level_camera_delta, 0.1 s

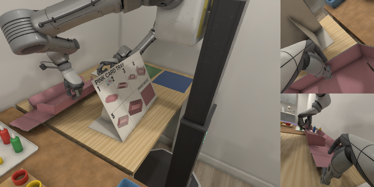R -186 571 1049, -17 83 -53, -84 -41 -36, 29, tips 15 19 122, 17 82 124, 7 47 80, -11 43 71. L -298 548 774, -12 99 6, -87 -13 47, 0, tips 19 -44 122, 20 -59 123, 7 -49 68, -11 -46 61. Base. Camera 630, 4 54 84, 100 -7 0

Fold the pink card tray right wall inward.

R500502502495513491501t500500500i500500500m500500500r500500500 L497494502499500497500t501492497i502509495m500500500r500501501 B500500500
